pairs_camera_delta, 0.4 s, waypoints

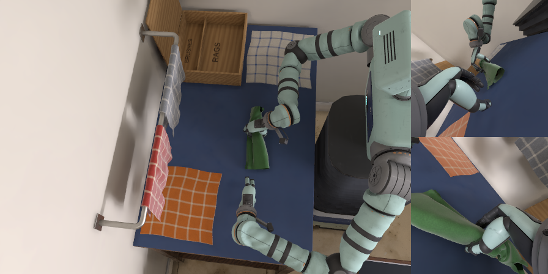R 181 -6 1431, 4 37 93, -99 -9 8, 32, tips 10 4 104, 16 48 107, 4 51 106. L 156 181 1341, 10 -11 99, 1 99 11, 30, tips 12 -18 104, 17 -60 105, 3 -61 105. Base. Camera 1364, -9 -38 -92

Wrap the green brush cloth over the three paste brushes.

R: position x=+0 y=+0 z=+0 rotation rx=+0.0 ry=+0.1 rz=+0.2 grip=-15 thumb thumb_x=+4 thumb_y=+23 thumb_z=-2 index index_x=+1 index_y=-16 index_z=-6 middle middle_x=+0 middle_y=-9 middle_z=-4 | L: position x=+0 y=+0 z=+0 grip=+1 thumb thumb_x=+0 thumb_y=+0 thumb_z=+0 middle middle_x=+0 middle_y=+0 middle_z=+0 | base forward=+0 left=+0 turn_left=+0.0
